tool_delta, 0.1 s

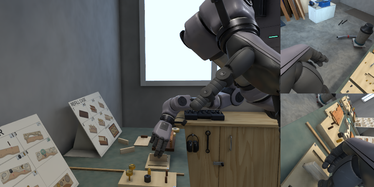R 73 392 980, -36 93 6, -16 0 -99, 24, tips 15 27 125, 22 66 125, 5 66 125, -11 40 66, -27 38 59. L 126 73 291, -54 77 -35, -75 -25 61, 96, tips 15 12 123, 26 -105 124, 5 -106 125, -16 -106 122, -40 -102 103. Base. Camera 439, 0 13 99, 100 2 0

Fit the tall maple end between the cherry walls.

R504500509t500500500i500500500m500500500r500500500l500500499 L500500500 B500500500
